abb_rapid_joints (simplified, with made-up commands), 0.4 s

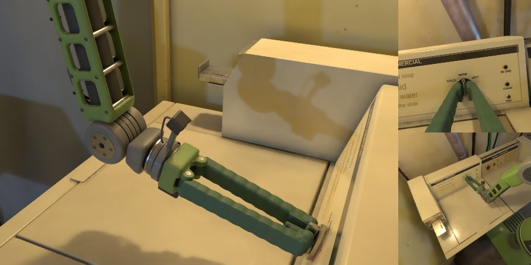R joints 69 64 107 -157 65 -4, 247 -766 95, 0 -96 -29, -100 0 0, 9. Torso joints 140. Camera -260 -833 525, 80 36 -48, 41 -91 1
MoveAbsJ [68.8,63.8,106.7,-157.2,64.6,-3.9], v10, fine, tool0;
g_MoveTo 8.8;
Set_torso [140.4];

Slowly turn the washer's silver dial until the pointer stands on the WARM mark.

g_MoveTo 30.1;
